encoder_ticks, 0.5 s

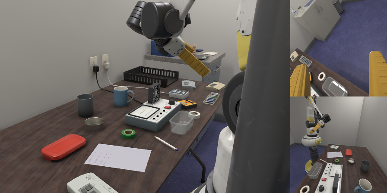R joints 15 13 138 -57 91 -65, 374 -317 1091, -23 -81 -54, -81 47 -35, 111. Torso joints 128. Camera -78 400 1260, 66 -67 -33, -71 -70 2
2216,2200,3619,1397,3082,1310,111,128

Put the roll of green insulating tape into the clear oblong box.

2214,2196,3636,1419,3037,1364,79,128
